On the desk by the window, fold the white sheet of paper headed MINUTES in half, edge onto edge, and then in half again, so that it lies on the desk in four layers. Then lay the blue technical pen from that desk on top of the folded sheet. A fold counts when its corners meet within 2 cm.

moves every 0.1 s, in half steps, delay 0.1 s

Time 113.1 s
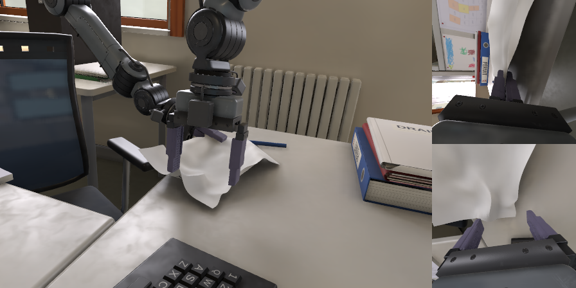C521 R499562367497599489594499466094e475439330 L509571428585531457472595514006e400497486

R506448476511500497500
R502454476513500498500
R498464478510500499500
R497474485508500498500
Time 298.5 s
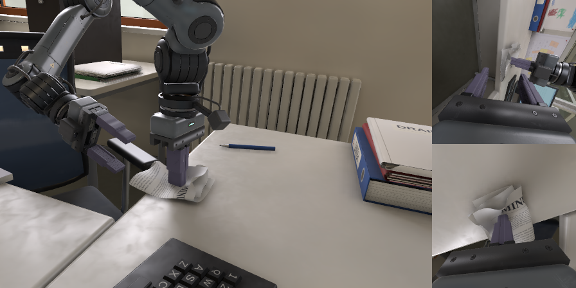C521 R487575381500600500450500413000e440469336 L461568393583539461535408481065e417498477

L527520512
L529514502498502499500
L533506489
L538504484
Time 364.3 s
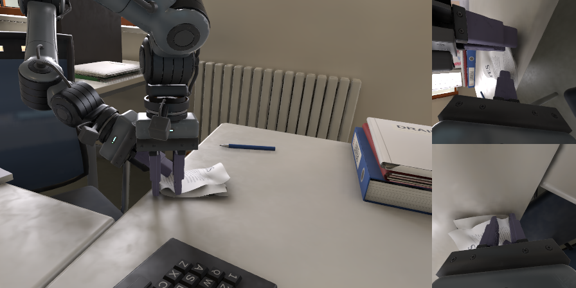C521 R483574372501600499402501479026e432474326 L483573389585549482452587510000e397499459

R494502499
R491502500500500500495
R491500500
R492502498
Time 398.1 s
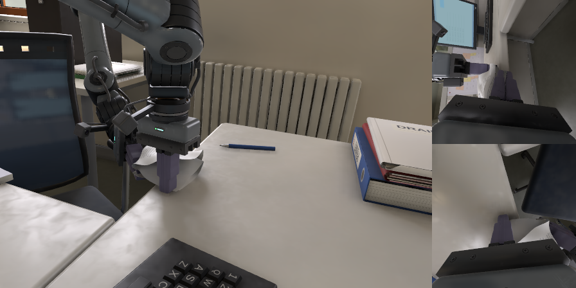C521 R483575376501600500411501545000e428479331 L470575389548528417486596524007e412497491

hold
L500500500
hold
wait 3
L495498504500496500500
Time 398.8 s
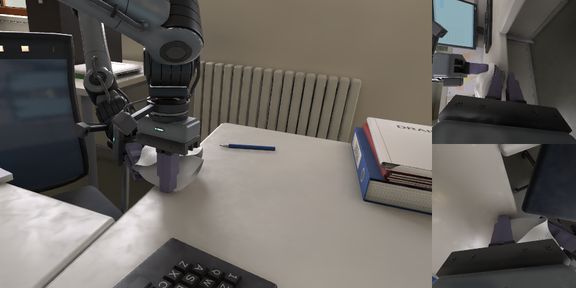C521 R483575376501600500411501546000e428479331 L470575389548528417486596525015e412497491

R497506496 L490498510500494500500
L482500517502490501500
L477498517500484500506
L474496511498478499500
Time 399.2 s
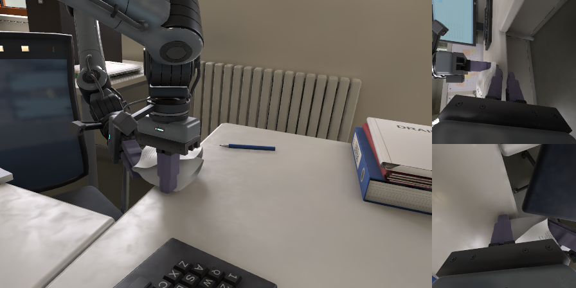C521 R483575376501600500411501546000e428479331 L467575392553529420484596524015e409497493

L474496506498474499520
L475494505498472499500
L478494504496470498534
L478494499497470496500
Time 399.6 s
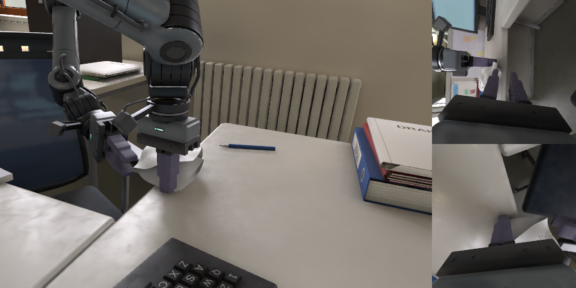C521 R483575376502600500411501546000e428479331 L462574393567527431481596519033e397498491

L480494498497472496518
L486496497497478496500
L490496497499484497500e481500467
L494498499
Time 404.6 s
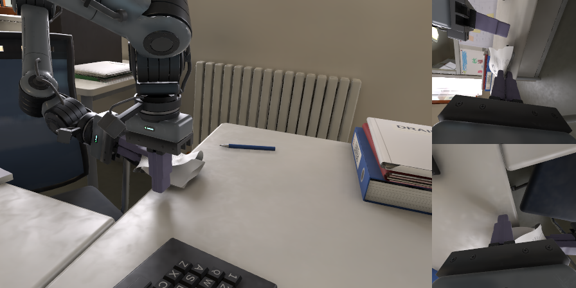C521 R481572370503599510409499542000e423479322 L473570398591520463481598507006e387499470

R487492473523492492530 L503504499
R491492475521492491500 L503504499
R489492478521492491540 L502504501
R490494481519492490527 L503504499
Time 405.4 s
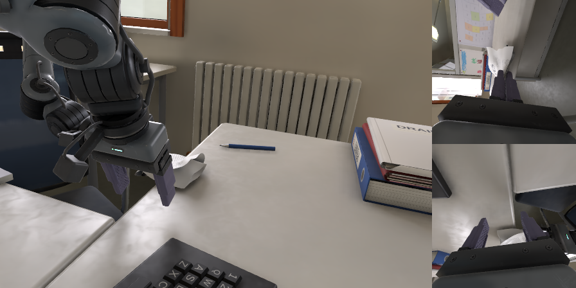C521 R476569361513591539405500532070e407476302 L474571398591520463482598507006e388499468

L500502500
hold
hold
L500496500495498502500
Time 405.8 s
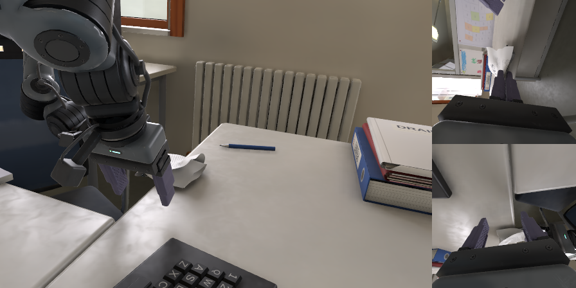C521 R476569361513591540405500531070e406476301 L474572398591520463482598507006e388499468

L500492500487496502500
L500490500482496504500e498502504
L500488500476496507500
L499488502471496507500
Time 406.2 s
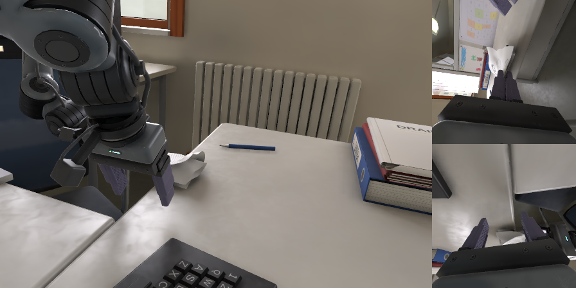C521 R476569360513591540405500531070e406476301 L474570398591518463479598496006e388499468

L498488499468496508500
L499490497467494510500
L501490498467494510500
L500492500466496509500
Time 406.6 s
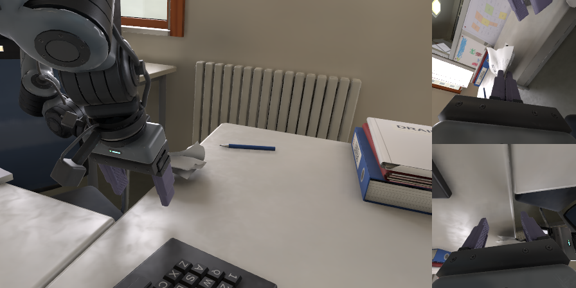C521 R476569361513591540405500531070e406476301 L474567397591516463473592472006e385499469

L499492502467496507500
L499492502468496508500
L500494500471496507500
L500496500477496506500
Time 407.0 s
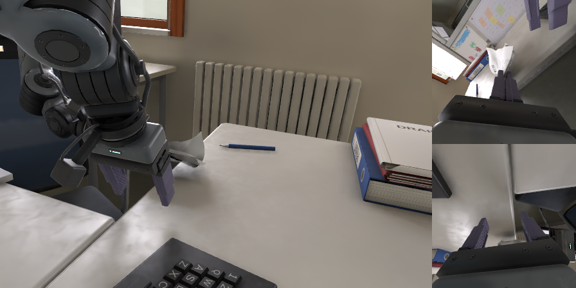C521 R476569361513591540405500531070e406476301 L474566398592512462469581450006e383499468

L500500500482498504500
L500500500489498503500
hold
L500500500500500500500
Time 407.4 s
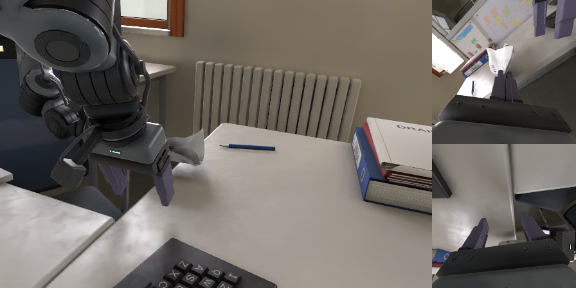C521 R476569361513591540405500531070e406476301 L474565398592510463468573440006e382498466

hold
R500500500502500501500
R502496501507500499500
R505490503511500497500
R505486503516500495500
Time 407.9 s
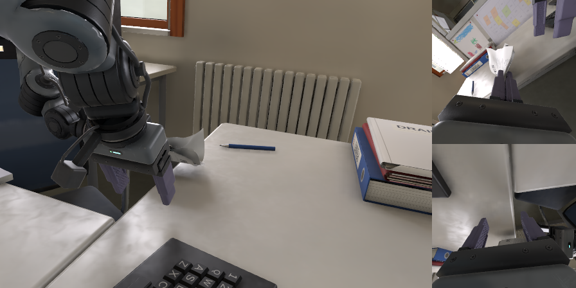C521 R477568361514589543405500531070e406476301 L474565398592510463468574440006e382498466

R506480506523500492500
R508478507525500491500
R508476507527500492500
R510476507525500491500
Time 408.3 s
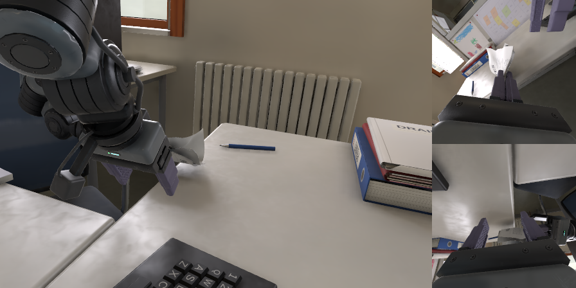C521 R478564362518580557405500531070e403476299 L473565398592510462468574440006e382498466

R506480506523500492500
R504484505519500494500
R505488503514500496500
R504494502508500498500
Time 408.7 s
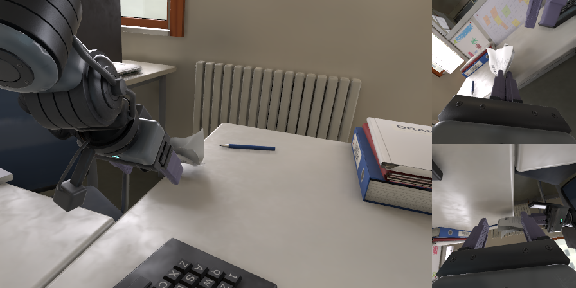C521 R479560363522569569405500531070e400476298 L473565398592510463468574440006e382498466

hold
hold
hold
R502498501498502499496 L501498498506502497500
R504498502496502498488 L503496499515502492500
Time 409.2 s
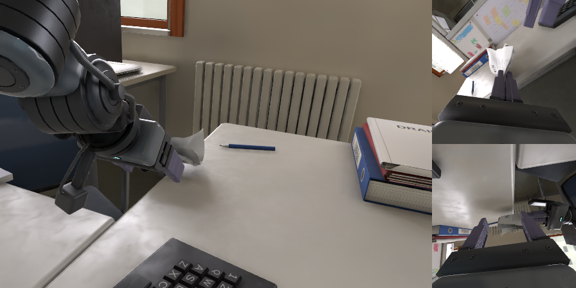C521 R480559363523567571405500531070e400477298 L474565398592510463468574440006e382498466

R505498503495502497500 L505496498524502490500e516502504
R507496504493502496479 L508498498529502488500
R509496505493504496500 L513498498533502486500
R509496505494504494490 L514498496533504486500
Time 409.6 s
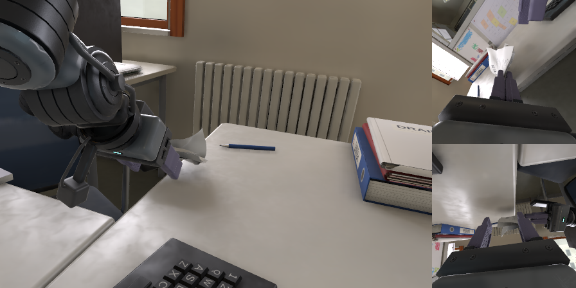C521 R481558364525569568405503532049e399477298 L475565397592510462472585454006e384499467

R509496505492502493500 L515498494532504488500
R509496505491502495491 L516498495532504488500
R509496505491504495500 L522500494531504489500
R508496507491504495491 L525504491533502490500
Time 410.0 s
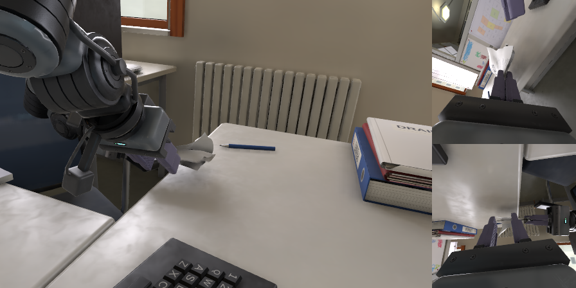C521 R483558365530572563406509534030e398477297 L478564396592510462481595477006e388499467

R509498505491504495500 L531506489530502491500
R509498505492504493491 L532506488526504494500
R509498505492502493500 L528508490520504497500
R509498505493502496495 L523512492512502502500
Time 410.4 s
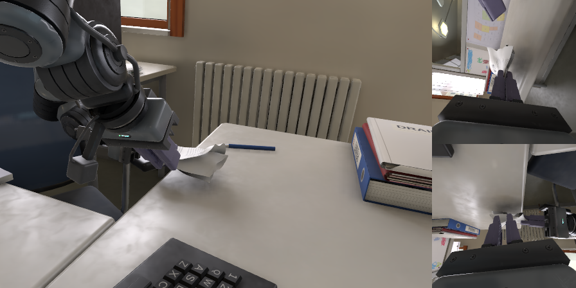C521 R485557366535574557408515536012e397477298 L484565394592512462487599500006e394500464

R509498505493504496500 L518518492509500509500
R509498505493504496495 L516522495508500515500
R505500503495502497500 L510520499507500517500
R505500503496502495500 L504516500507500513500
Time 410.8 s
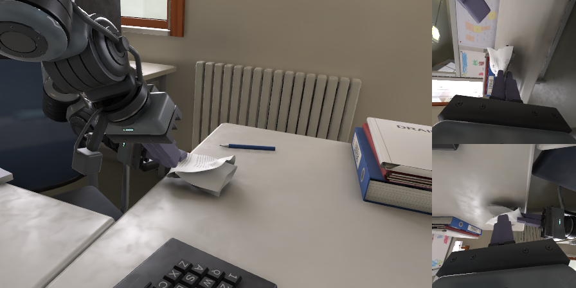C521 R486557367538576552409520537000e397478298 L489569392591520463481598508006e398500463

L501510498503500506500
hold
hold
hold
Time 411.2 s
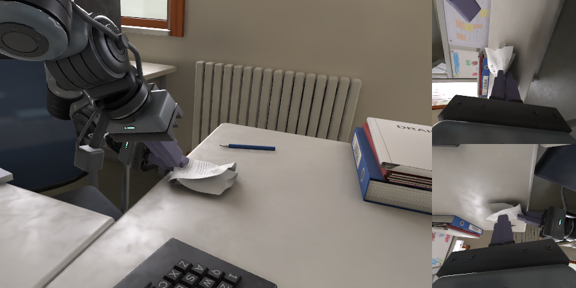C521 R487557367540577550410522538000e397478299 L489571392589527463475596510006e398500464

R504500509 L504500500
R511502517 L507500499
R520506527 L511498497
R524510531 L514500496
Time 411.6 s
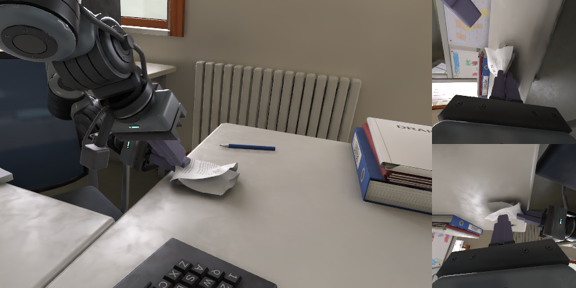C521 R489557370540577550410522538000e398479300 L490571392589527463475596510006e399500463

R522512535 L511500497
R521516536 L505500498
R523520537
R523522537
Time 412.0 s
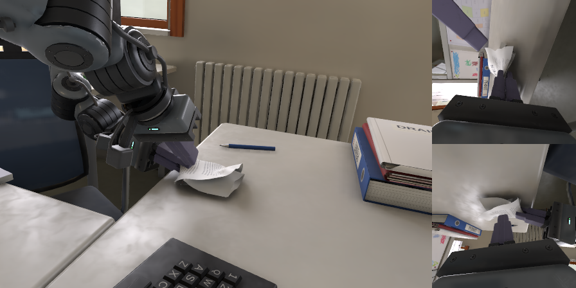C521 R494560378540577551410522538000e403482306 L492571391589527463475596510006e400499462

R518528535
R513534530
R508536518 L500502500
R504534509
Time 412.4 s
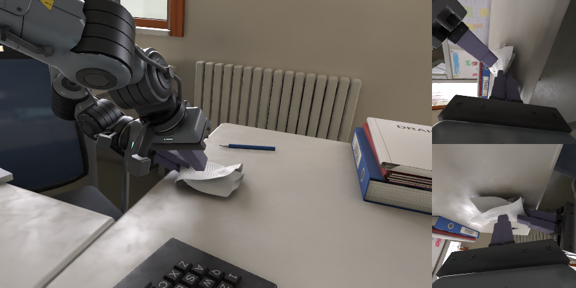C521 R498567385540577551410522538000e409484315 L492571391589527463475596510006e400499462

R502530501
R499524502
R498516499
hold
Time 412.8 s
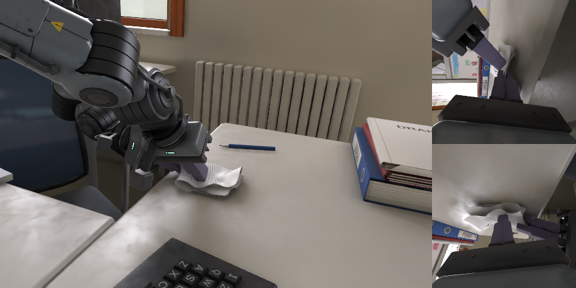C521 R498572386540576551410522538000e410486319 L492572391589527464475596511006e401499462

hold
R498508499499500502500 L498492499498500499510e504502509
L498488499
L500488500
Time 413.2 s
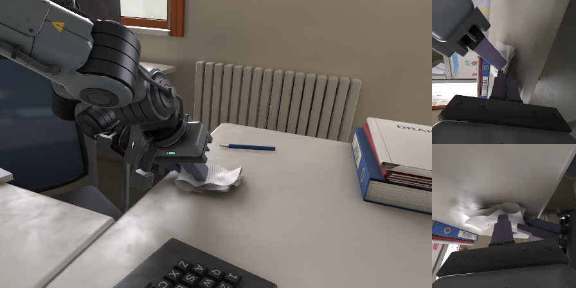C521 R498572386540576551410522537000e410486319 L492571391589527464475596510006e401500462

hold
hold
L497502501
L488500505
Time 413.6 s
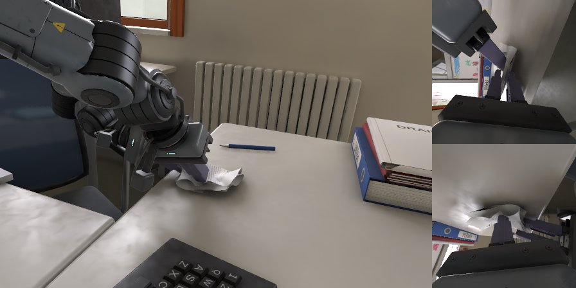C521 R498572386540576551410522538000e411486319 L492570391589527464475596510016e401500464

L479498509
R496506500 L467498514
L459496517500500500503
L453492520
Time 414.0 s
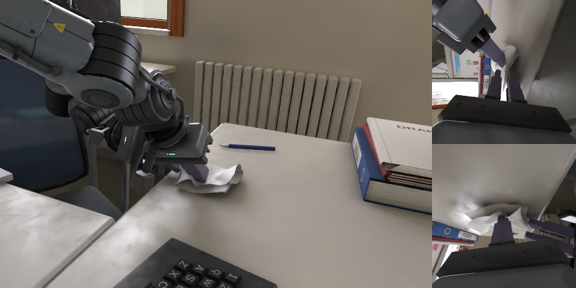C521 R498572386540576551410522538000e411486319 L487569393589527464475596510016e398500466

L452490522
L455488521502500501500
L460488519501500503500
L468488517
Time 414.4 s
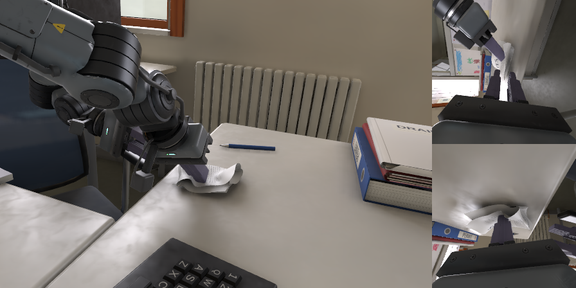C521 R498573386540576551410522538000e411486319 L477567398589528464474596511019e389500474

L477490513
L488494505500500500500
L495500502
hold
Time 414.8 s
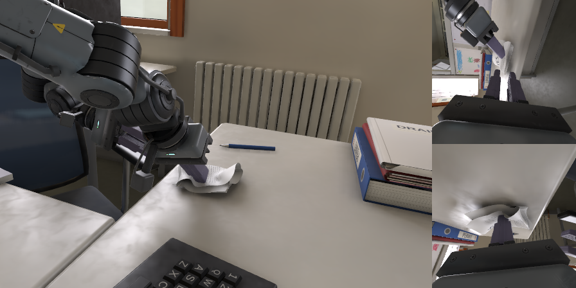C521 R498573386540576551410522538000e411486319 L473565400589528464474596510019e385499479

hold
L496486503504502502503e504498522
L494472511504506505504
L499458522509508505500
L508452532514512503506
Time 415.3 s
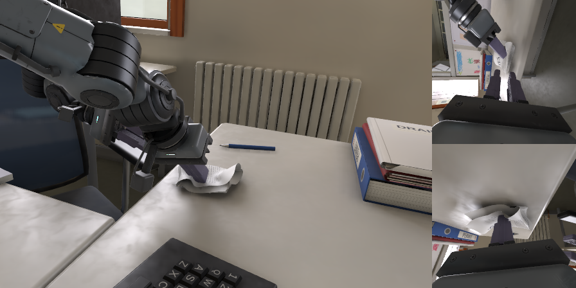C521 R498573386540576551410522538000e411486319 L472562401587531462472595513019e385499483

L525454538522516501500
L541460547530518500500
L552470546537518499500
L559480546542520498503
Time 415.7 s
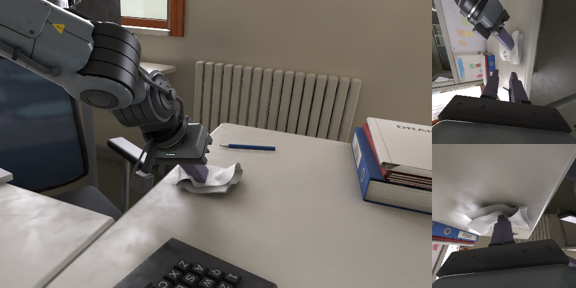C521 R498573386540576551410522538000e410486319 L477552409583539459473591531025e390495500

L563490543545520497500e566482547
L565496544547520498500
L565502540547520501500
L566506538549518502503
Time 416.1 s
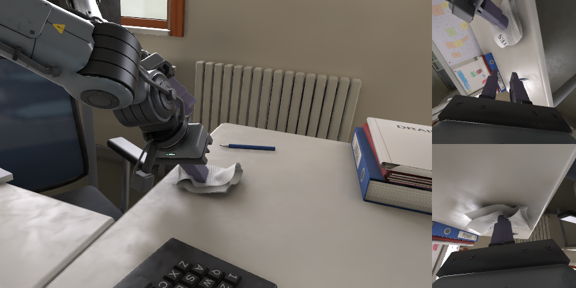C521 R498573386540576551410522538000e410486319 L491550419577551462482575563028e403491510

L567512536548518503500
L567518532549518506500
L566524529549516510500
L564530525550514513503
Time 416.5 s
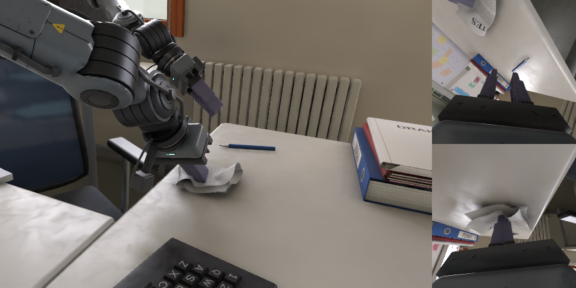C521 R498573386540576551410522538000e410486319 L506552427571565473492546588031e417489511

L558536520548512517500e567496456
L551538511541510520500e563496447
L537534504533508518500
L521528500524506515500
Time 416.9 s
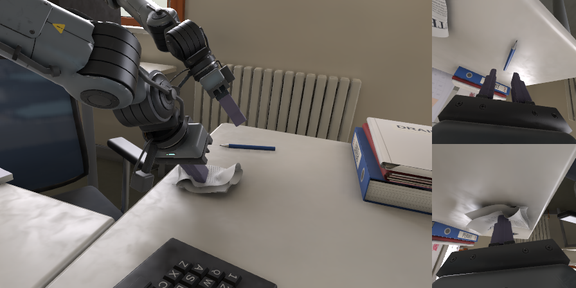C521 R498573386540577551410522538000e410486319 L519560431561579492497512599034e431488502

L507516499513504509500
L502504501504502505503
hold
hold
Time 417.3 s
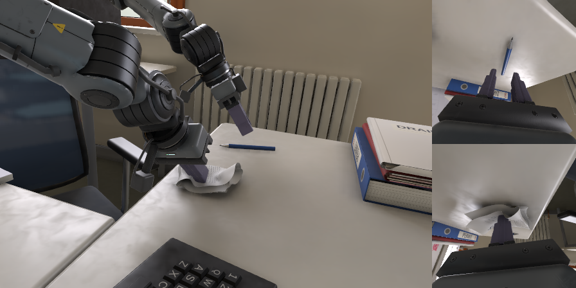C521 R498573386540576551410522538000e411486319 L522563431554584500501500600034e435488495

hold
L500500500498500499503
hold
hold
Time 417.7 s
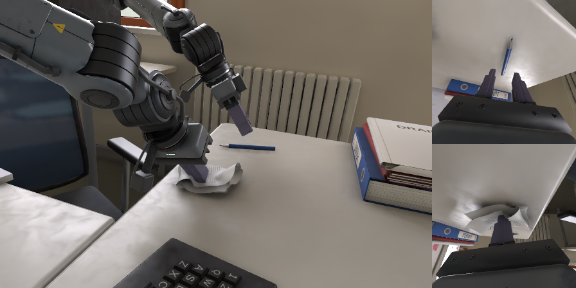C521 R498573386540576551410522538000e411486319 L522563431554584499501500600037e435488495

hold
L498526499
L498550499
L498548499
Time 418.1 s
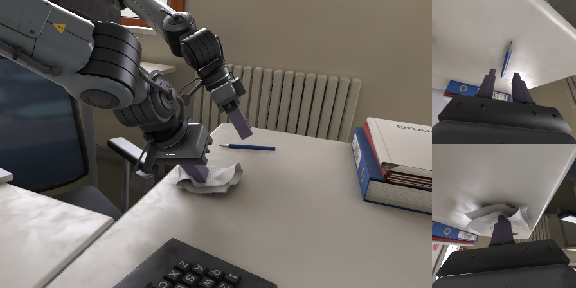C521 R498573386540577551410522538000e411486319 L522567431554584499501500600037e435488495

L500532500500502500500
L499516502
hold
hold
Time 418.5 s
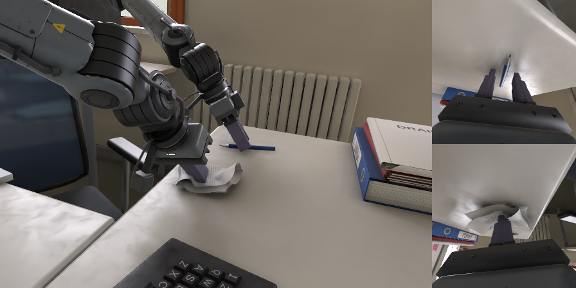C521 R498573386540576551410522538000e411486319 L522573431554584499501500600037e436489491

L500500500500500500470
L500500500
hold
hold
hold
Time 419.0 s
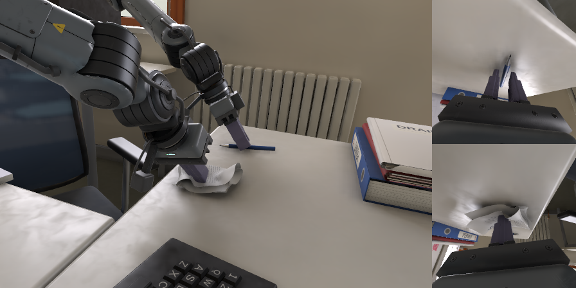C521 R498573386540576551410522538000e411486319 L522573431554584499501500600016e436489491

hold
hold
L500500500500500500497
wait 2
L498494499
L499486497
L498478495502506501500
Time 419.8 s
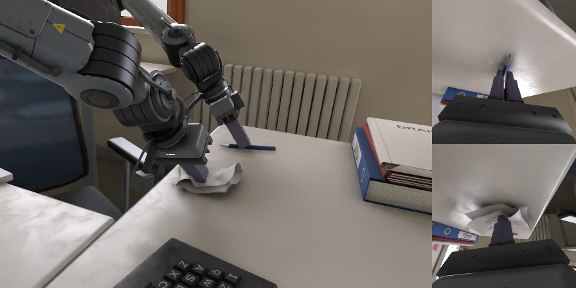C521 R498573386540576551410522538000e411486319 L522573431554584499501500600009e436489491

L499472493503514504500
L500470487503520506500
L499470481503524506500
L498472474502526508500
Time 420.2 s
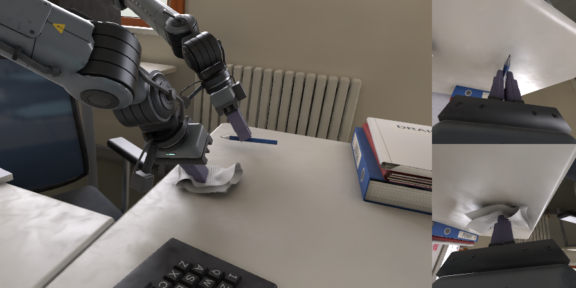C521 R498573386540576551410522538000e411486319 L522567429552585495511499599009e436488494

L497476471504530509500
L499478468504534509500e522490494
L497482467502534508500
L497484469501536507500
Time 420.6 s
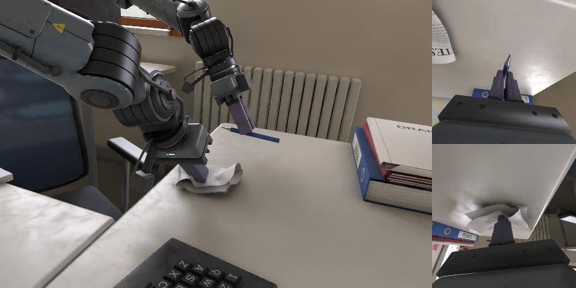C521 R498573386540576551410522538000e411486319 L522561422545588487533498594009e439487493

L493486467501538507500
L494486465502540505500
L495488463500542504500
L494490465498542504500
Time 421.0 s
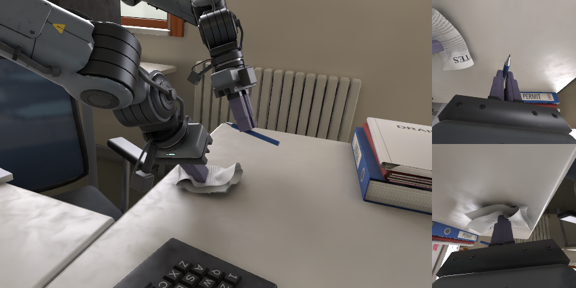C521 R498573386540576551410522538000e410486319 L521558415535590476559498581009e444485490

L493492467496542503500
L492492464496542503500
L490494463495540502500
L489496465496538500500
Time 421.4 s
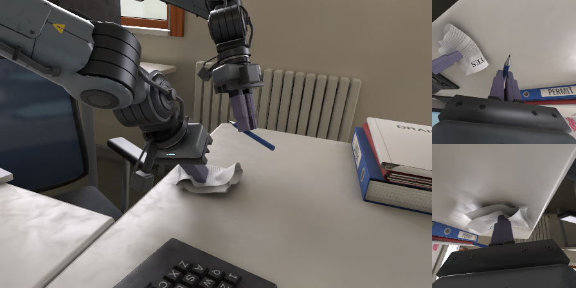C521 R498573386540576551410522538000e410486319 L520556407524590464582501558009e450481486

L489498467494538499500
L489496462492538498500
L488498464492534498500
L487500466493532496500
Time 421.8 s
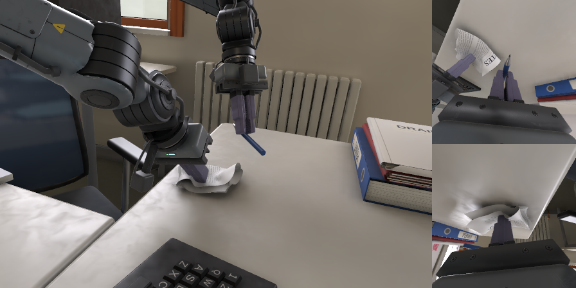C521 R498573386540576551410522538000e410486319 L517555399513588455595503531009e455478481

L487502466493530496500
L484504466492526498500
L484504466492522498500
L480508469496518498500
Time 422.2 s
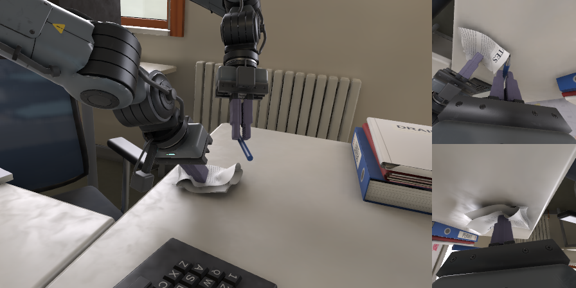C521 R498573386540576551410522538000e410486319 L514555391504585448600501509009e458475475

L480510469496512498500
L479516475498504499500
L478522481
L483526489
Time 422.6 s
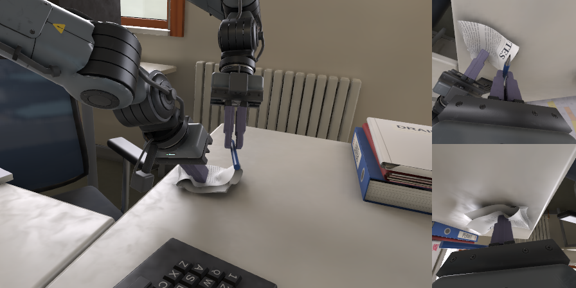C521 R498573386540576551410522538000e410486319 L510558385500584445600500500009e458475470

L493530496
L498530499
L498526499
L498522499
